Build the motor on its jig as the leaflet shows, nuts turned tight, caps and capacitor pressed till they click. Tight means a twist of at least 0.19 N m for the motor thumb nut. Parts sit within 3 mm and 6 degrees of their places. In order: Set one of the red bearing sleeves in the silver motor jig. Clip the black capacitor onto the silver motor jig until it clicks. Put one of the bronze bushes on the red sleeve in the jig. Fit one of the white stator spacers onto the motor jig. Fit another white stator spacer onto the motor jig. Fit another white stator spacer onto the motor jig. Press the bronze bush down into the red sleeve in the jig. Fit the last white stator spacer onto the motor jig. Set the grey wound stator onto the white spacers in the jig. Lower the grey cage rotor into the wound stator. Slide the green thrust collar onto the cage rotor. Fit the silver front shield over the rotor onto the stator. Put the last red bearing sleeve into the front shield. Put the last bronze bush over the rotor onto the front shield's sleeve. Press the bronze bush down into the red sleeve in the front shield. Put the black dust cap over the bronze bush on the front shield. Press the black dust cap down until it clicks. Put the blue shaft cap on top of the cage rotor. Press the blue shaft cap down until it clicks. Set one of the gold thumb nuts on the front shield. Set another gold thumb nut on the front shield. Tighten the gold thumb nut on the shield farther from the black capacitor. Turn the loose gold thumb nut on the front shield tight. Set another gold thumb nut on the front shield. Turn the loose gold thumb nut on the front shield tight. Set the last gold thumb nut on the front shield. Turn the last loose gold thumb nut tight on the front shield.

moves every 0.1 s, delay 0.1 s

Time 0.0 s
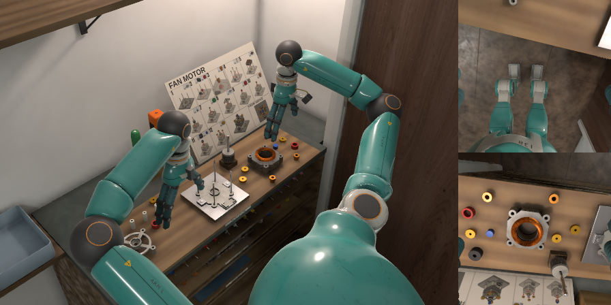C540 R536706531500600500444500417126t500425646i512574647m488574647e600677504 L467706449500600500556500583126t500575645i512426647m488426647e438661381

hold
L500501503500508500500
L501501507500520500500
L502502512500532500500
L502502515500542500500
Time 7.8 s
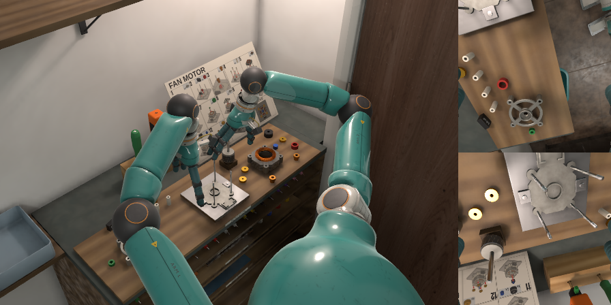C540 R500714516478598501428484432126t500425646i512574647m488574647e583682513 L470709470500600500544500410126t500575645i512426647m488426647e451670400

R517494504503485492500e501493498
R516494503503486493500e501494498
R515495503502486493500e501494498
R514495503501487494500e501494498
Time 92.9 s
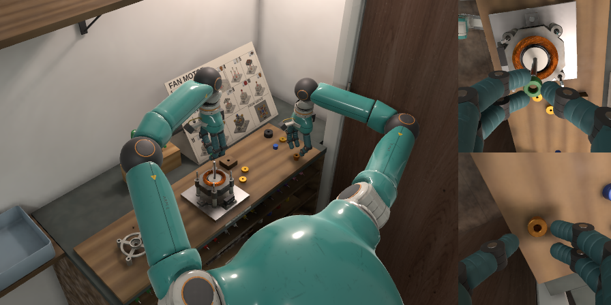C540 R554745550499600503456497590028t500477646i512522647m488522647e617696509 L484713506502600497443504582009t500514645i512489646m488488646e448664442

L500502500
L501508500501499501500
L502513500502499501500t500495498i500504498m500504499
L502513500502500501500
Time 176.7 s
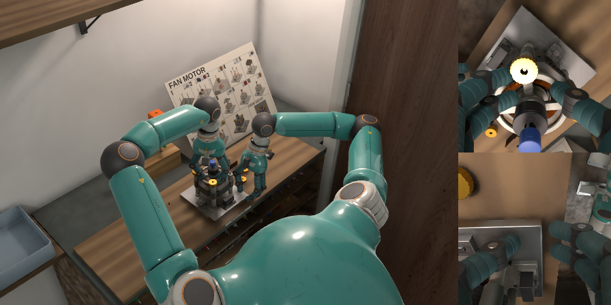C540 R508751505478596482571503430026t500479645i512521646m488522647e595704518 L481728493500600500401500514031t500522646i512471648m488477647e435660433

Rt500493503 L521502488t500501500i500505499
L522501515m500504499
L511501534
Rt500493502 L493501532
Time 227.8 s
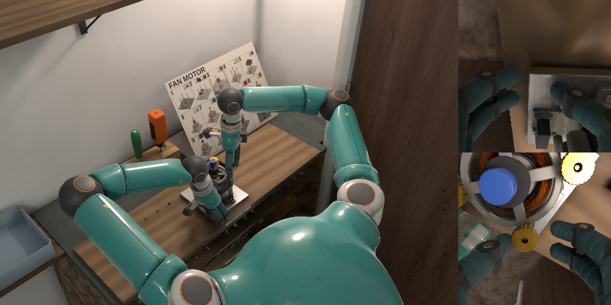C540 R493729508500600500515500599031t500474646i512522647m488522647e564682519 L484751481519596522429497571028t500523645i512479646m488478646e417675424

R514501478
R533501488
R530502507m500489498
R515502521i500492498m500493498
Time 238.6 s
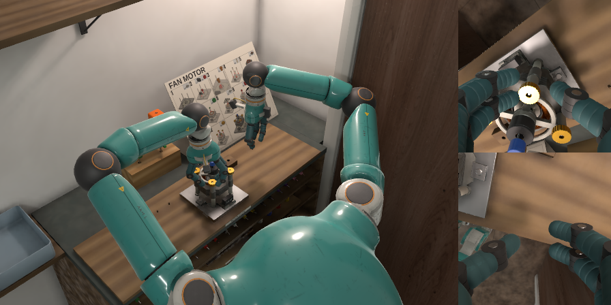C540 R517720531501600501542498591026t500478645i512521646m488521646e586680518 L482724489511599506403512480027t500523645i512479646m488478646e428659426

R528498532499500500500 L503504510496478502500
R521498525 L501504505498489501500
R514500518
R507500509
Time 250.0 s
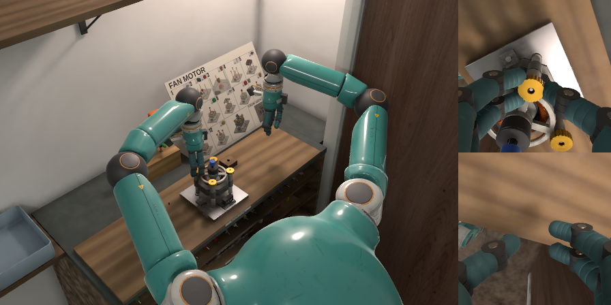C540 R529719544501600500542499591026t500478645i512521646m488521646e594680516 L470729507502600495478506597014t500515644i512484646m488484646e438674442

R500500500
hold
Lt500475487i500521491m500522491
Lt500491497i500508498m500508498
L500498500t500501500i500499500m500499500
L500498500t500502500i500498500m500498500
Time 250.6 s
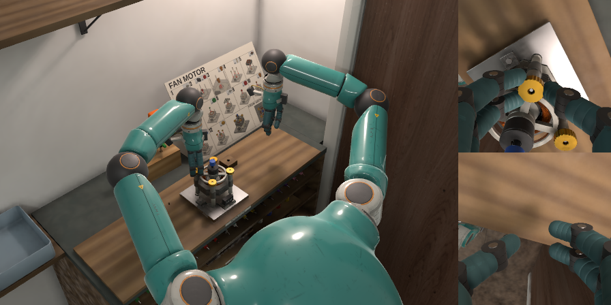C540 R529719544501600500542499591026t500478645i512521646m488521646e594680516 L470729507501600495480506598015t500516645i512484647m488483647e439674442

Lt500503499i500497499m500497499
hold
L500498500m500498499
L500493500i500499500m500499500
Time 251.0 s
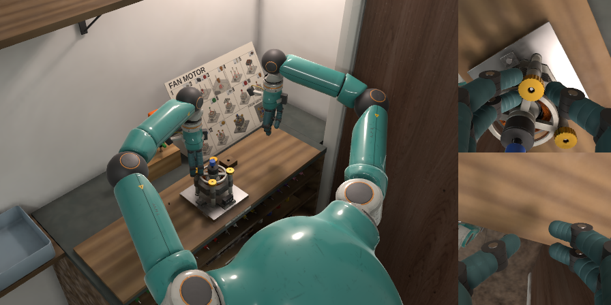C540 R529719544501600500542499591026t500478645i512521646m488521646e594680516 L470728507501600495481505598021t500519644i512481646m488480646e439674442

L499487498
L491486491501500500500t500502501i500498500
L481487481
L471489472502500501500t500503501
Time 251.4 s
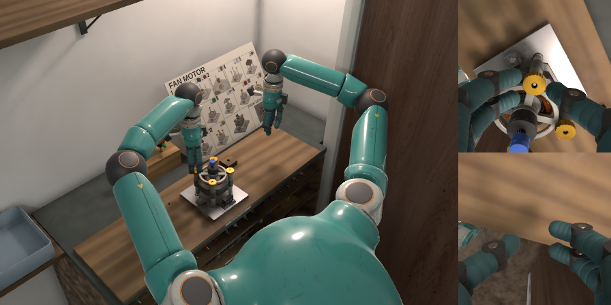C540 R529719544501600500542499591026t500478645i512521646m488521646e594680516 L469724505501600495481505598023t500519644i512480646m488479646e437672440

L465491466502500501500t500502501
L464492465502500500500
L467493467502500500500
L474495474
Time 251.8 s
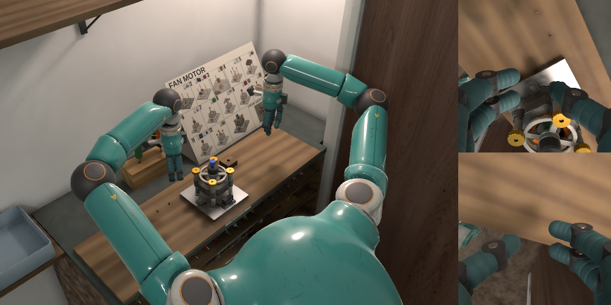C540 R529719544501600500542499591026t500478645i512521646m488521646e594680516 L453719490501600499481501598026t500522645i512479646m488479646e418668422

L482497482500500501500
L491499490
L497499497500500500500
hold
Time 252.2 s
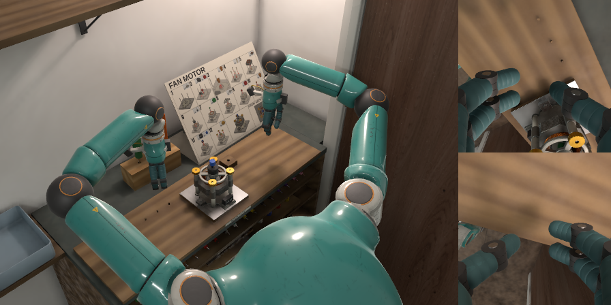C540 R529719544501600500542499591026t500478645i512521646m488521646e594680516 L447718483500600500481500598026t500522646i512479646m488479646e414668416

hold
hold
hold
hold
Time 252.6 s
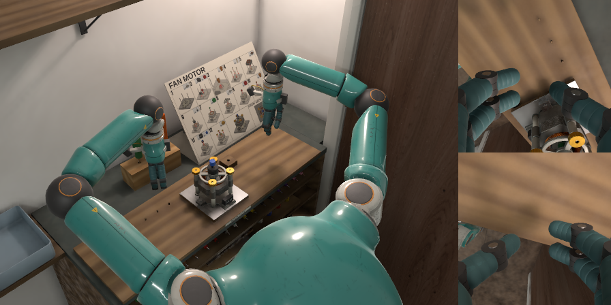C540 R529719544501600500542499591026t500478645i512521646m488521646e594680516 L447718483500600500481500598026t500522646i512479646m488479646e414668416

hold
hold
hold
hold
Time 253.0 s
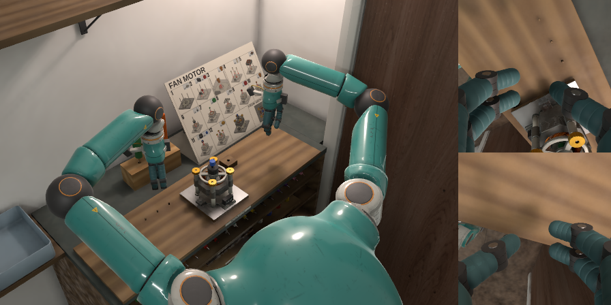C540 R529719544501600500542499591026t500478645i512521646m488521646e594680516 L447718483500600500481500598026t500522646i512479646m488479646e414668417

done
